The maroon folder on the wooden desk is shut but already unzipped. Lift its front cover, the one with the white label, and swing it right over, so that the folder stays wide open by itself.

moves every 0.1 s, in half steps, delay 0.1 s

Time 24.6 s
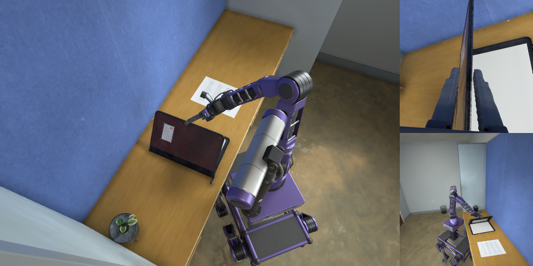C561 R475782422421561495538555575021e574679392

Re545522536
Re546524539
Re546528539
Re542528537
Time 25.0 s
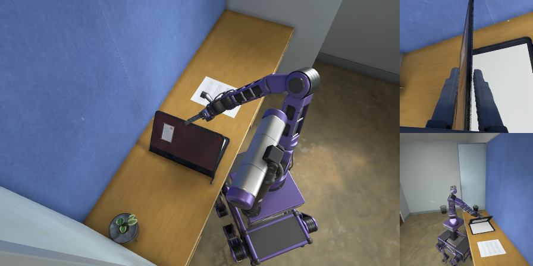C561 R475782422421561495538555575021e584683400

R485492486508502499500e538530536
R461480458522504497500e540548557
R448474439533504492500e519558574
R445474436536504492500e471534556
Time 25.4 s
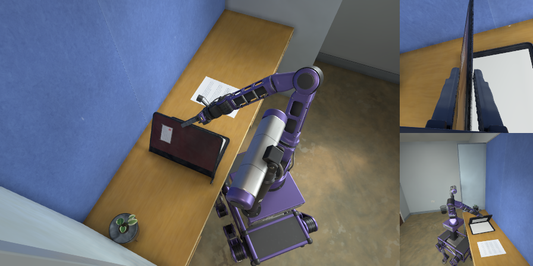C561 R470780417422563503540546580021e593690409

R448482436537504490500
R451486436537504490500
R455490434536502489500
R459494434535500486500
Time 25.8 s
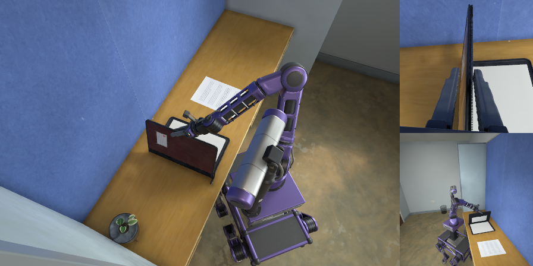C561 R459776402427565523544519588021e580691413

R465498436534500485500
R468502439532500484500
R472504441530500483500e411490446
R472510437529500482500e404512475
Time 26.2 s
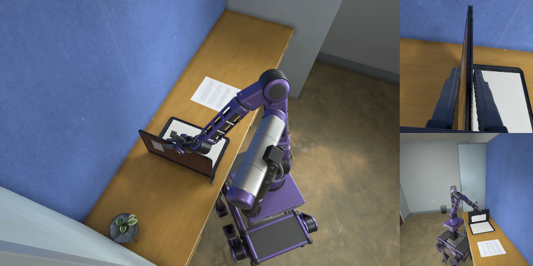C561 R452776389434564539545492589021e559681396

R474518435527502480506e392530491
R473526425526502479500e379544492
R476536415521502478510e371554479
R478550409518502483500e376558462
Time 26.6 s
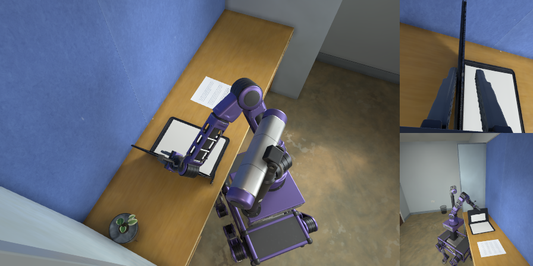C561 R446780374444564553543468584033e536687392

R483560410511502488509e388562453
R487570413505500494500e402564451
R490578420502500497514e412566451
R492588431e420570450
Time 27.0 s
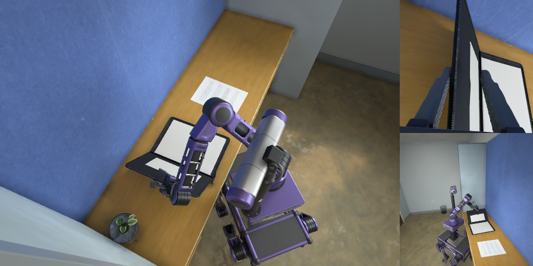C561 R443794355450564558541458581051e511700383

R495592444e432572454
R496590455e443570460
R496586462500498500500e452568464
R495576474e463560470
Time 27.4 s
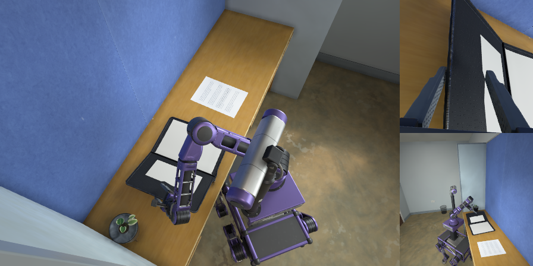C561 R441813344451564559541458581058e496715372

R493568482500500500500e471552476
R496556489e478542483
R498542493e484532491
R500522497
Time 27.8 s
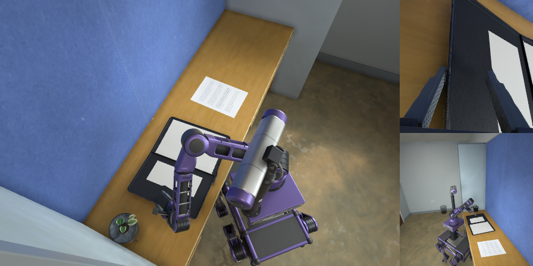C561 R440827340451564559541457580058e489727367

R500508500
hold
hold
R496498492
R495498484
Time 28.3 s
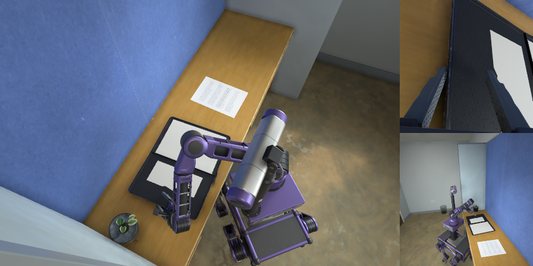C561 R440829340451564559541457581058e488730366

R494500478
R494500478
R492498477
R494492475
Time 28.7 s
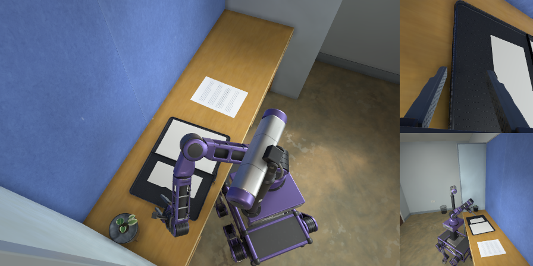C561 R439829336451564559541457581058e487731363

R499474472499500502500
R506454475498500503508
R512436487494502508500e519458512
R518426496489506514515e525448524
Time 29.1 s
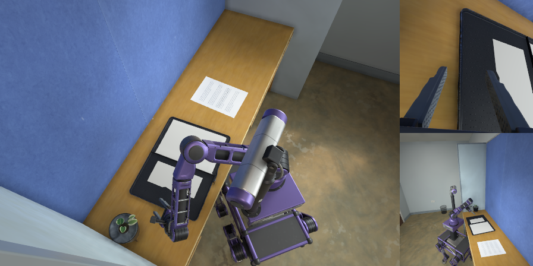C561 R439823330450564558541458581062e488728360

R521422506488506516500e532442527
R524422508488506516503e537440528
R525426514490506513500e540442527
R522432517494504508500e539446524
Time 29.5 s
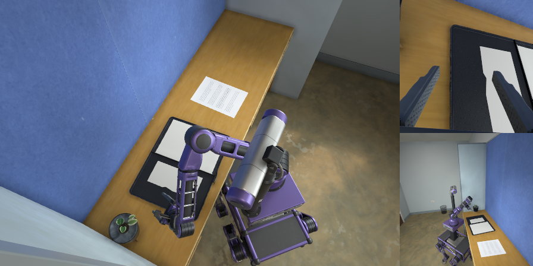C561 R443807331445563555548471582080e495716366

R518446516e533456520
R515460514499502502500e525470514
R508478506
hold
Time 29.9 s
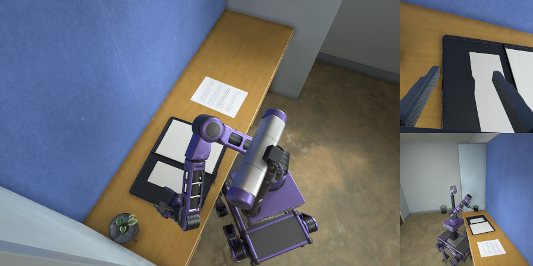C561 R447795334443562554551475582080e502706370

hold
hold
hold
hold
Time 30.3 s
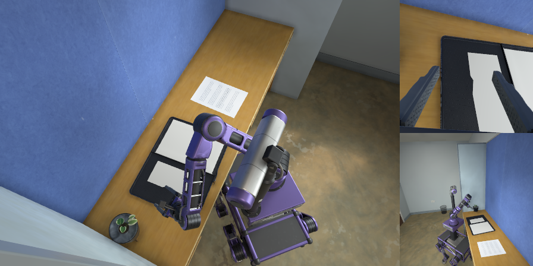C561 R448794334443562554551475582080e503705371

hold
hold
hold
hold
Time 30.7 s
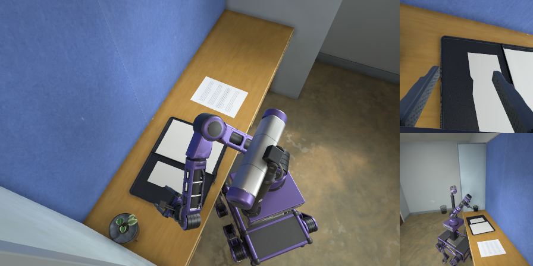C561 R448794334443562554551475582080e503705371

hold
hold
hold
hold
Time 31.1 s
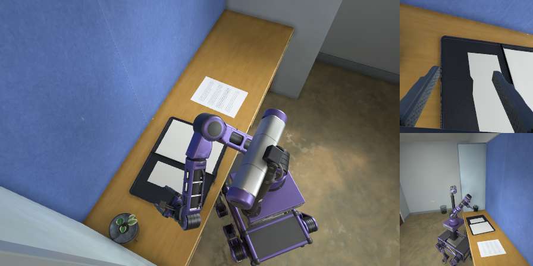C561 R448794334443562554551475582080e503705371

done
